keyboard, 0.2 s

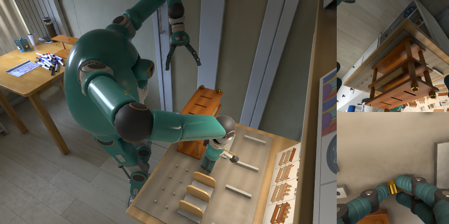R 127 720 502, -9 99 10, -57 3 -82, 8, tips 0 -14 144, 12 11 146, -12 11 146. L 43 503 900, 10 87 -49, 99 -3 16, 126, tips 0 75 145, 12 -74 147, -12 -74 147. Base. Camera 753, -3 66 75, 100 5 0

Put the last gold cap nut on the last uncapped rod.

R> d7 s5 k4 q6 l7 x8
